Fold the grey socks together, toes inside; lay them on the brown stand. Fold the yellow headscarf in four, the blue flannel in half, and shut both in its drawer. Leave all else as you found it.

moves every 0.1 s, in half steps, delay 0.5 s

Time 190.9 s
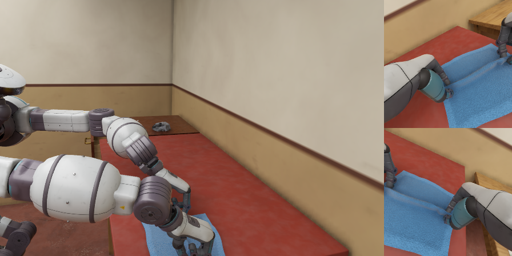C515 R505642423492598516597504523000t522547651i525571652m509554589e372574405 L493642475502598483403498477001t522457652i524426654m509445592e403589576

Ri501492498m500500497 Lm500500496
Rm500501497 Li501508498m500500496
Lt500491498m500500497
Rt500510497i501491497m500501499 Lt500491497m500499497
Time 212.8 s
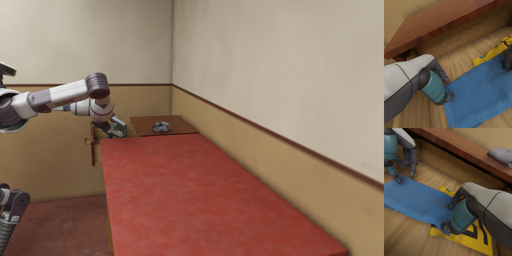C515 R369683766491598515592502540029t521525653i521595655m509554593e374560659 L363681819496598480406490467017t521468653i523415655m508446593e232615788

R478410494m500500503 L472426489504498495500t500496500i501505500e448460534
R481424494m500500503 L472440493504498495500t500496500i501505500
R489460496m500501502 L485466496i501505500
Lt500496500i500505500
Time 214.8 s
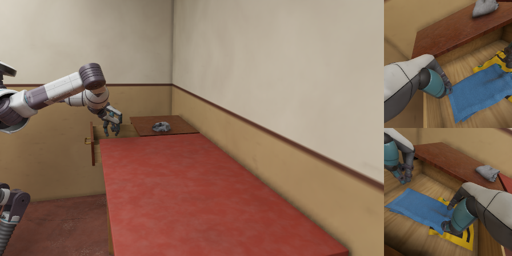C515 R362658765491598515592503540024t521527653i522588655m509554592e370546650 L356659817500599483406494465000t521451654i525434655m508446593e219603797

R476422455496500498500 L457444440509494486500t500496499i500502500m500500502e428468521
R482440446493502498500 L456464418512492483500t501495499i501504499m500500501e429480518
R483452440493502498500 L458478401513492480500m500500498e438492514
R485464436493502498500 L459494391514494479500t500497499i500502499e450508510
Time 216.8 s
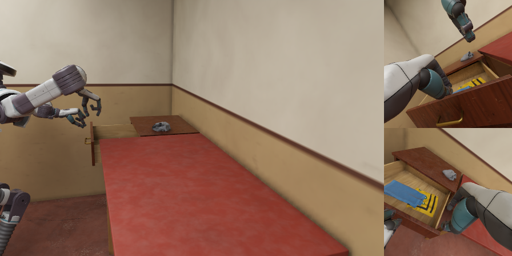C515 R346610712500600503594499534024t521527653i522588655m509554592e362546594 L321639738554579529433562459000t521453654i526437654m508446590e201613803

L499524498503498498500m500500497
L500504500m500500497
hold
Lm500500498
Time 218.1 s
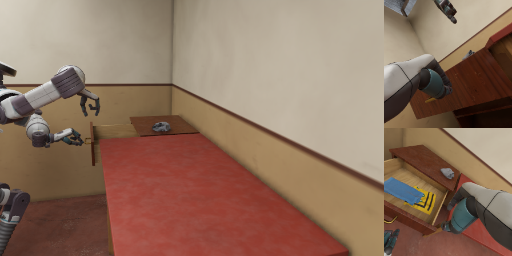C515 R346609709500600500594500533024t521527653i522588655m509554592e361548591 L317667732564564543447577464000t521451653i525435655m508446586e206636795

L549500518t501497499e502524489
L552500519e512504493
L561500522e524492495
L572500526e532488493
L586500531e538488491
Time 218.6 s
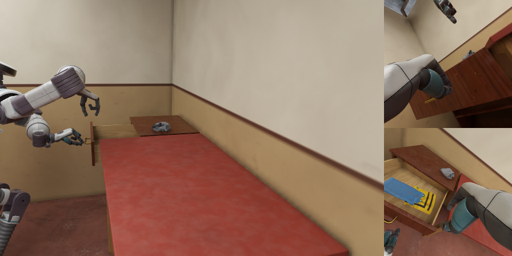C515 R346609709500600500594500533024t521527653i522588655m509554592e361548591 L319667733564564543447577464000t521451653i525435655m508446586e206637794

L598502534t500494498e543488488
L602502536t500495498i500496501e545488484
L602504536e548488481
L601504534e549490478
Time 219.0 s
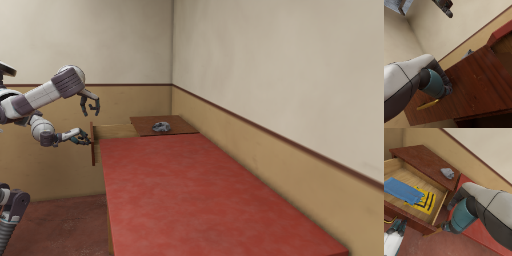C515 R346609709500600500594500533024t521527653i522588655m509554592e361548591 L329667736563564544447577464000t521453653i526438654m508446586e209639793

L601504534i500495501e549490478
L601504534t500496498e551490474
L601504534e552492473
L601504534i500495502e550498467
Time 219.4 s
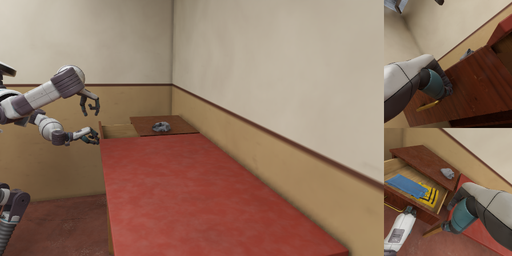C515 R346609709501600500594499533024t521527653i522588655m509554592e361548591 L346667742563564543447577464000t521455653i526440654m508446586e217637790

L601504534t500496499i500494502e542532459
L596506535500500500500e534558449
L590506533t500496499e532566443
L573506528t500497499i500493502e527552450
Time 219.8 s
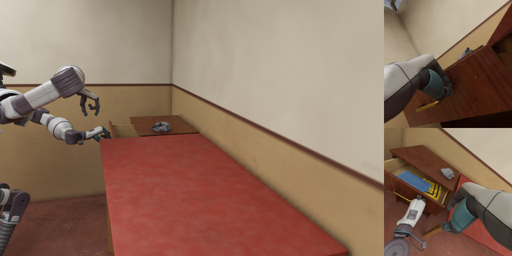C515 R346609709501600500594499533024t521527653i522588655m509554592e361548591 L365667749563564544447577464000t521455653i526439653m508446586e226634786

L556508521e524530462
R503502500 L543508518
L540508517i500493503
L539508516t500497499
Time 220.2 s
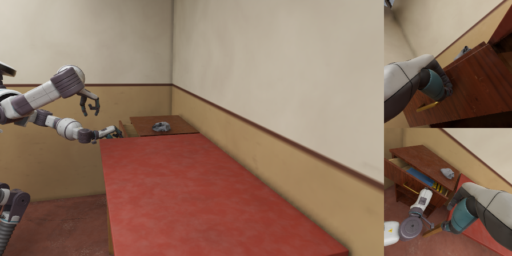C515 R346609708501600500594499533024t521527653i522588655m509554592e361548591 L384666756563565543447576464000t520455652i527440653m508446586e235639779

L538508514i500492503
L528508511t500497499
hold
Lt500497499
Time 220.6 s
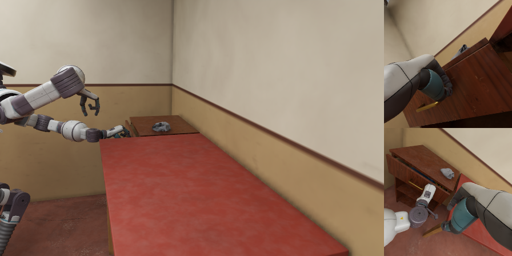C515 R346609708500600500594499533024t521527653i522588655m509554592e361548591 L395666759563564543447576464000t520456652i527441652m508446586e240645771

Li499490504
Lt500497499
hold
L494508499t500500499i501487504
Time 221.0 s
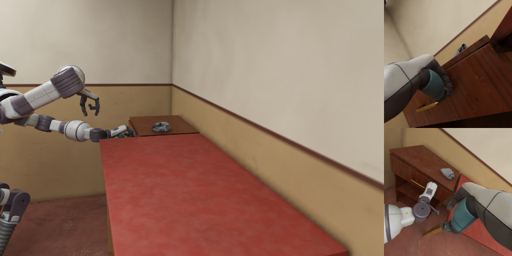C515 R346609708500600500594499533024t521527653i522588655m509554592e361548591 L400666761563564543447577464000t520456652i528442652m508446586e243645768

L470508490t499513501i499472507m500500503e478506517
L440498480t499528501i498467504m500500506e458508531
L414480472t500529500i497469501m500500507e444508542
L406460468t501518500i496478498e442502543
L416438471t501506500i496489498e453488540
L428420474t501500500i497497498e463474538
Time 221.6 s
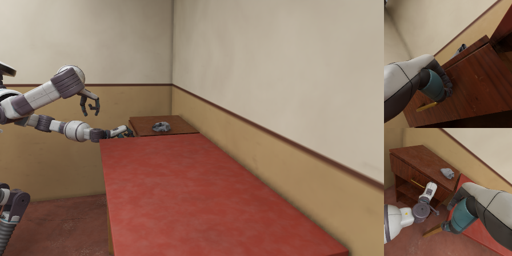C515 R346609708500600500594500533024t521527653i522588655m509554592e361548591 L399667761563564543447577464000t520457652i528436654m508446586e243645769

L434414475t501498500i499501499e471468534
L439416478i500502500e478468531
L447424482i500501500e482472526
L463448488t500499500e488480517
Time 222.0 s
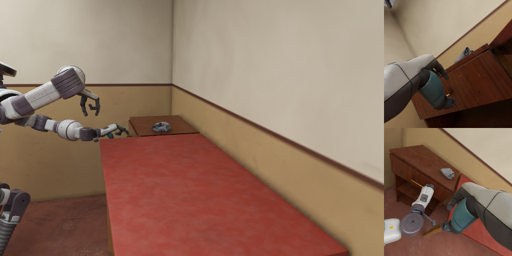C515 R346609709500600500594500533024t521527653i522588655m509554592e361549591 L383661755564564543447577464043t520486653i524399656m508446593e233647776

L482472493i499501500
Lt500498500
hold
Li500501500
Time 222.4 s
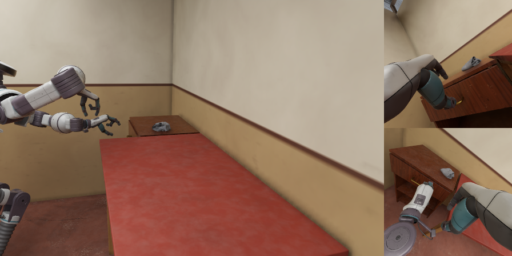C515 R346609708500600500594500533024t521527653i522588655m509554592e361548591 L370645751564564543447577464042t521485653i522400655m508446593e226641783

L498500501
hold
hold
hold
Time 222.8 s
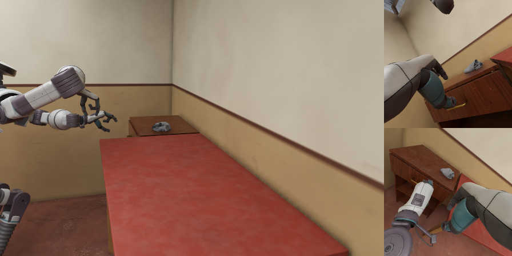C515 R346609708500600500594500533024t521527653i522588655m509554592e361548591 L366639749563564543447577464040t521484653i521401655m508446593e225638785

hold
hold
hold
hold
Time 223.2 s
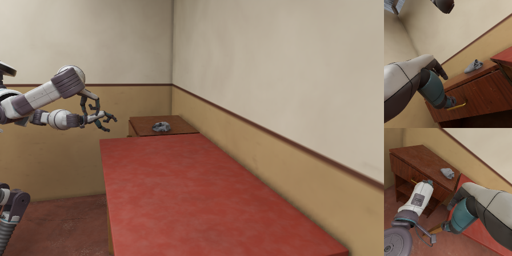C515 R346609708500600500594500533024t521527653i522588655m509554592e361548591 L366639749563564543447577464039t521483653i521401655m508446593e225638785

hold
hold
hold
hold
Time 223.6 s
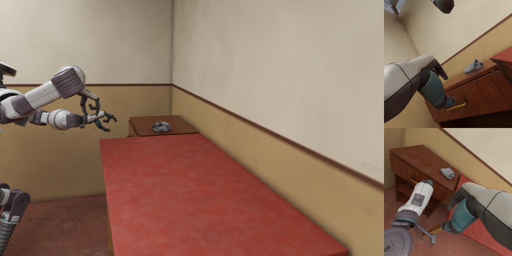C515 R346609708500600500594500533024t521527653i522588655m509554592e361548591 L366639749563564543447577464039t521483653i521401655m508446593e225638785

done
